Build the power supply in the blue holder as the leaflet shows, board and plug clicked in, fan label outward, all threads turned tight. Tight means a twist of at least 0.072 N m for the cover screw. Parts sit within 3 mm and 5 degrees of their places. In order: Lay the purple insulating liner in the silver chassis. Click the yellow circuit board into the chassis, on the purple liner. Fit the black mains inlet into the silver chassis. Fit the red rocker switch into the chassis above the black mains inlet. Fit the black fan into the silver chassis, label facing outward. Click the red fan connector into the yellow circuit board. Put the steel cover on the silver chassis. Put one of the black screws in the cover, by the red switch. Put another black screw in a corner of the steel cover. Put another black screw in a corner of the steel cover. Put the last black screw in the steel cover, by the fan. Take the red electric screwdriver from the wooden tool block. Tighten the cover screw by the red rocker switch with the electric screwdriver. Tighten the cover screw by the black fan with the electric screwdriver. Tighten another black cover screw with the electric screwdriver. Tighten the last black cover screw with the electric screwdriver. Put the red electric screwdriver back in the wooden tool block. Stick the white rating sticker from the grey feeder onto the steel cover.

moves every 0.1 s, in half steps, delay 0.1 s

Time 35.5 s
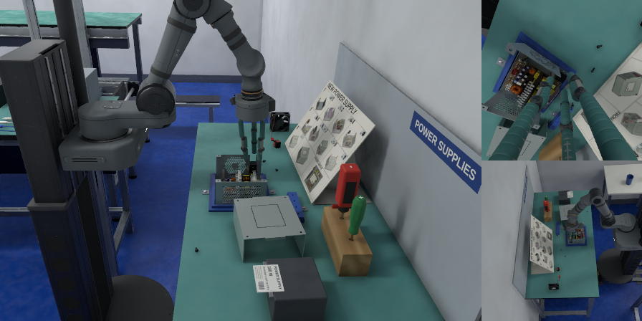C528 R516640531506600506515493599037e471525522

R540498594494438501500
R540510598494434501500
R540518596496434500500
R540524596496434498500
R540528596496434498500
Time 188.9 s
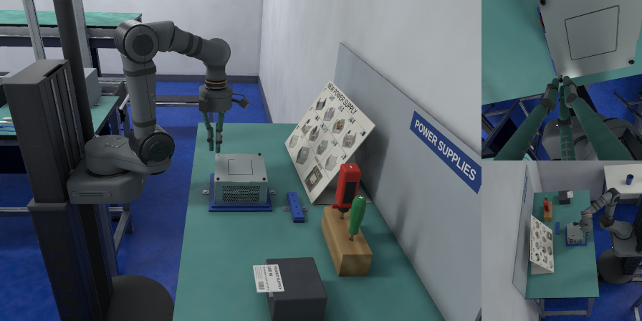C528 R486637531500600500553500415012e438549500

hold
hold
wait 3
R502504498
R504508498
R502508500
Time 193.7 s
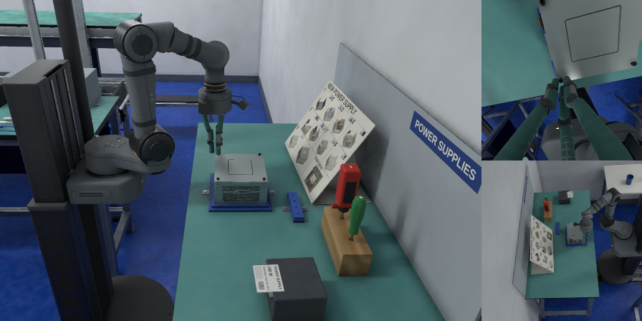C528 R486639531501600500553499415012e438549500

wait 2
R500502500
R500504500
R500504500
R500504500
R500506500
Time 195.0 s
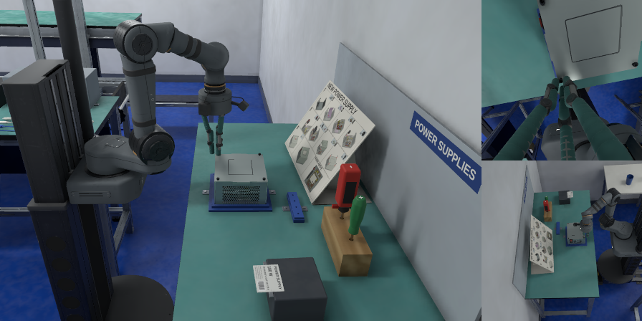C528 R486639531502600500553499415012e439549500

R498496500
R498488500
R498486500
R498490500
hold
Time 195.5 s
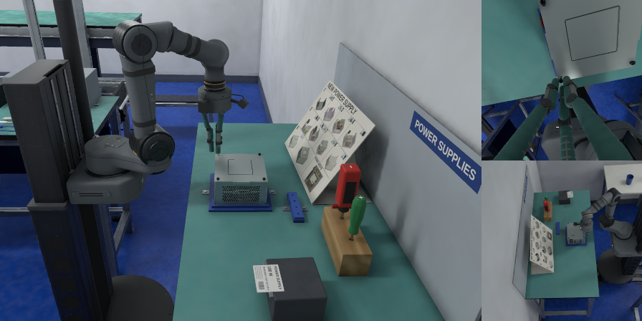C528 R486637531501600500553500415012e438549500

hold
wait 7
R502504500500500498500
R502508498498500496500e501500492
R500508498
R500506500
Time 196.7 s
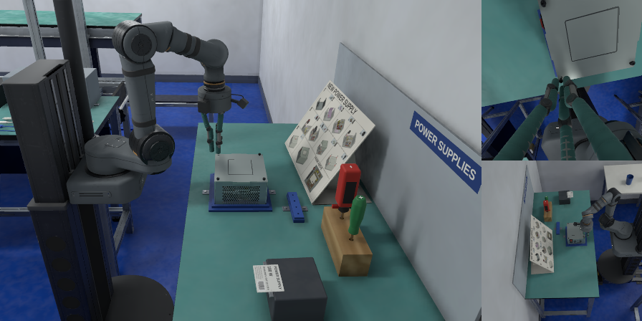C528 R486638531502600499553498415012e438549499

R500504502502500500500
R500502500
hold
hold
hold
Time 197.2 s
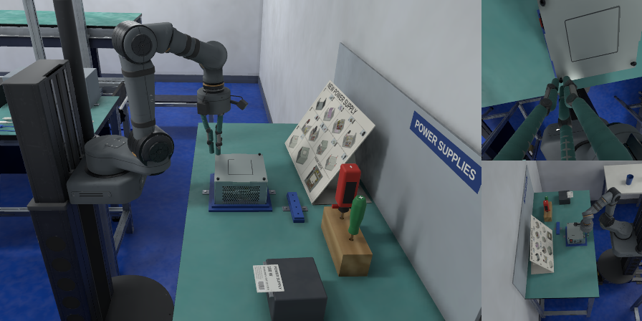C528 R486639531503600500553498415012e438549498

R500502500
R500504500
R500506502
R500506502
R500506500
R500506500
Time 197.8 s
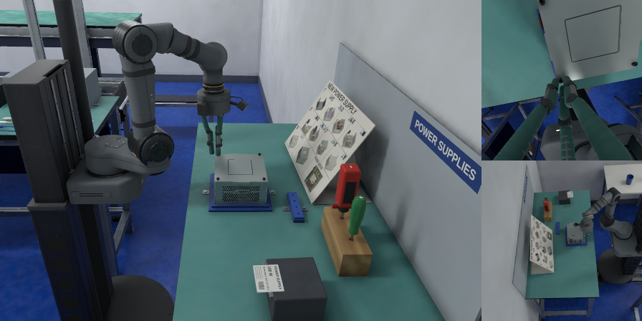C528 R486640531503600499553498415012e438549499

hold
hold
hold
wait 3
R500500500500500500510
R500500500500500500508
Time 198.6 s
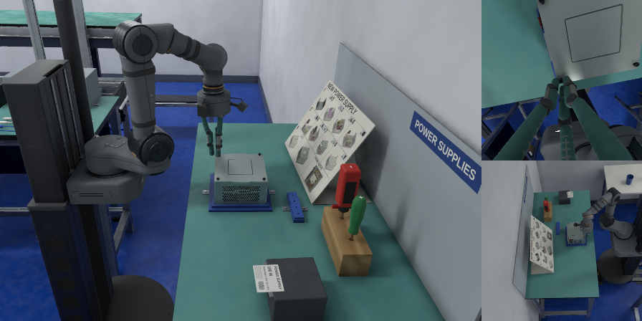C528 R486641531503600500553498415012e438549499

hold
hold
hold
hold
R500486500500500500506
R504472498498498500540
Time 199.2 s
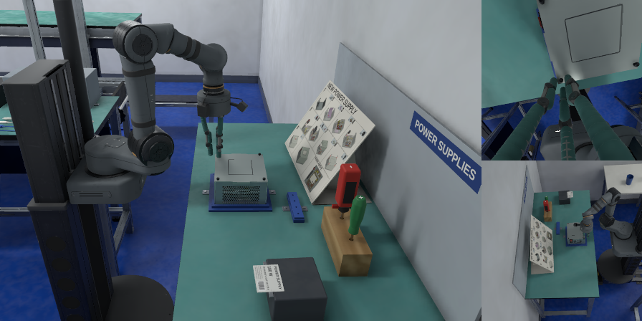C528 R486640531503600500553498415020e438549499

R520464482498488496540
R539464464497478494540
R557464444495466492540
R572466432495458490540
R579466426495454488500
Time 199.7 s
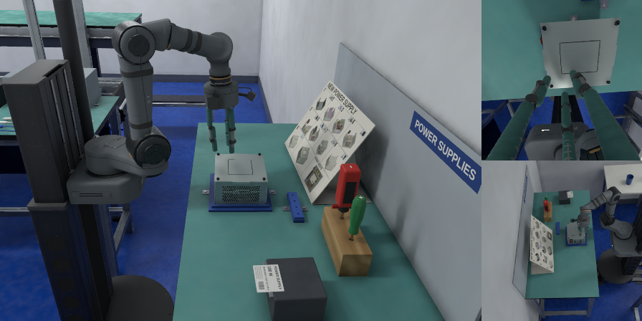C528 R495631522508600498568493427053e438549497

R579466424493452487500
R579466424493452487500
R579466426492452485500
R581464423490452483500
R581464425488452477500
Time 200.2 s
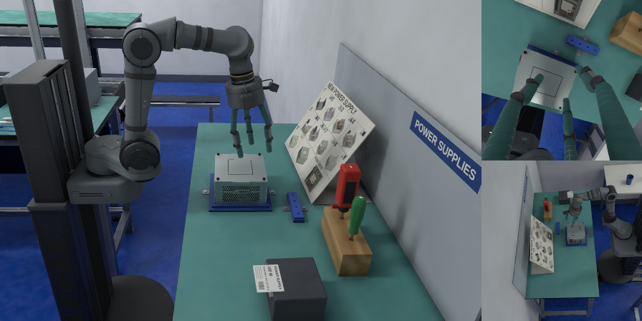C528 R517621502520598499591481463080e443549493

R581464425483454470500
R581462425480456464500
R583460425478456460500
R583462425477456456500
R583462427477458456500
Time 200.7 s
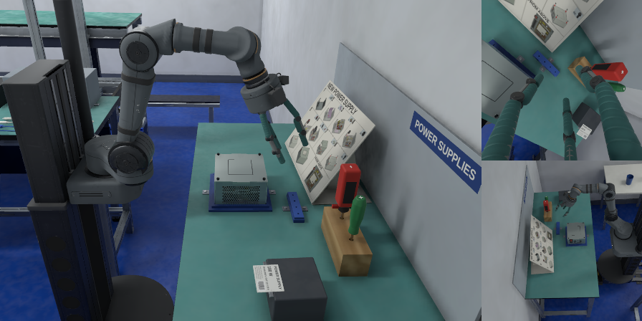C528 R539611482548588497588452508080e445550487

R581460429477458454500
R581462431475460452500
R575470432473466452500
R553506450478478464500
R529544473488488477500
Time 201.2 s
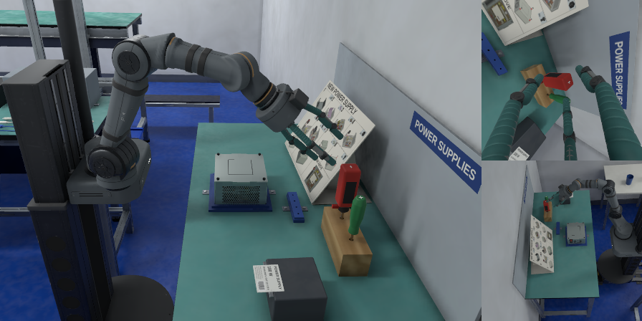C528 R559603463578562502554430547080e444553475

R511558493495494488500
R502554500
R498538504
R498524504
hold
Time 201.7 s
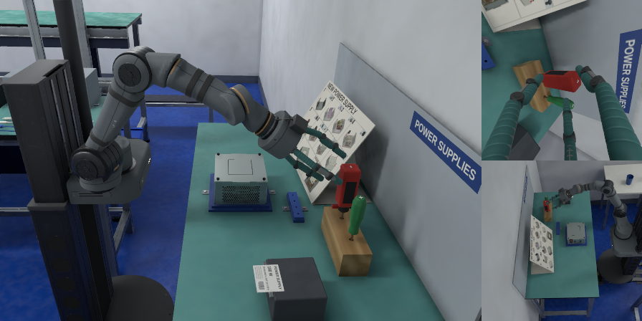C528 R562615461582557503547429552080e446558470

hold
hold
hold
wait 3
R512510499
R524518498500502502496
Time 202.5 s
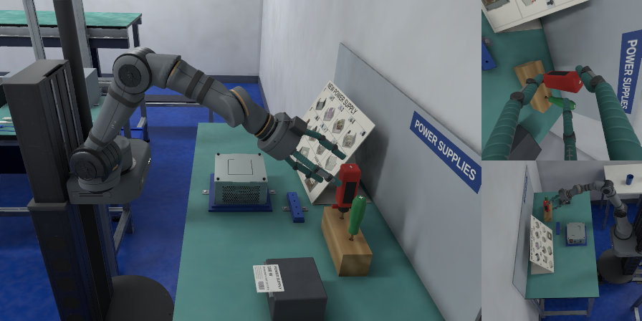C528 R562616461582557503547429552080e446558470

R534526497
R538528500
R538528500
R536524500
R526518499
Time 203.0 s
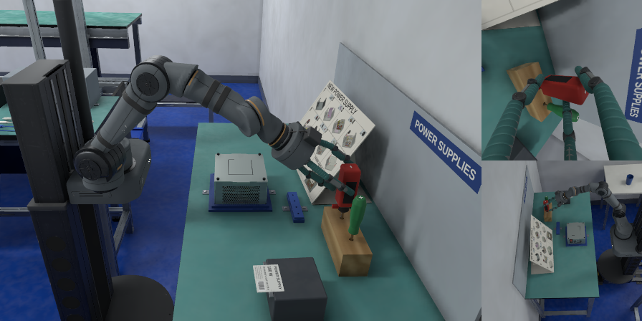C528 R571623461582558503548429551076e455563469

R516512500
R508506501
hold
R500500500
R498500500500500500476
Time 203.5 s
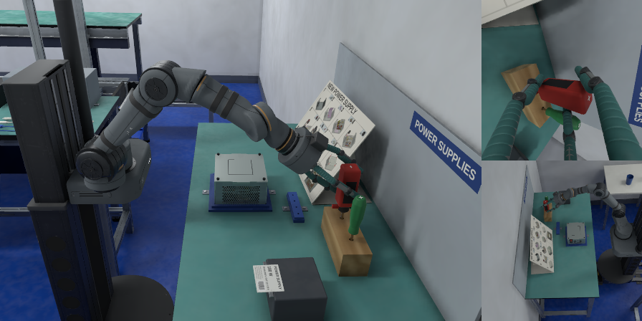C528 R575625461582558503548429551076e459565469

hold
R500500500
hold
hold
hold
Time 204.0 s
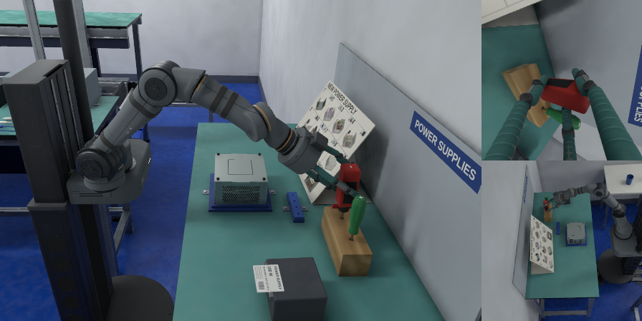C528 R574625460582558503548429551061e459565469

hold
hold
hold
hold
R500486500500500500500
R500468500
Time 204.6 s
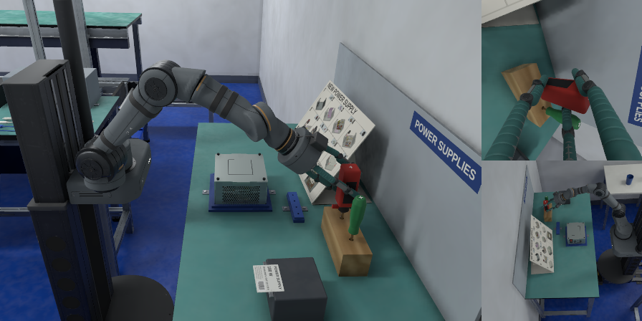C528 R574625460582558503548429552060e459565469

R500444500
R500432500
R498422502e491480509
R495424509500496500490e487484507
R472444539498480500500
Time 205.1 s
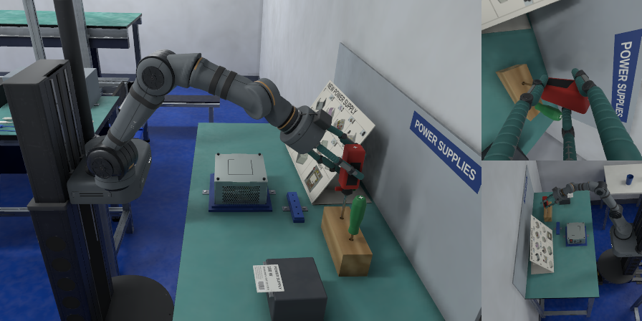C528 R574610461581558503549430552060e458560471

R451470571498464502500
R435484591498454504500
R429488596499450506500
R432488599499450506500
R432488599499450506500
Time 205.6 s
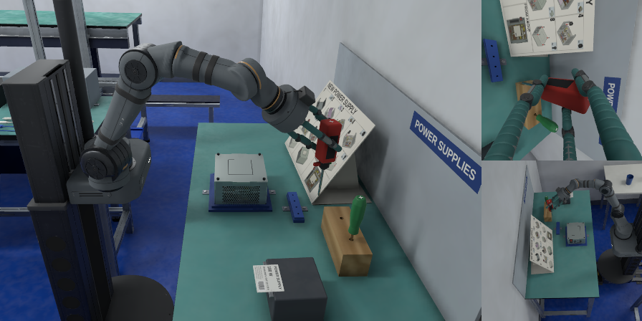C528 R560603481573561529530432567060e449556471

R430488600499448506500
R428488598499448506500
R428490598502450504500
R430490600504450502500
R430488598506450499500
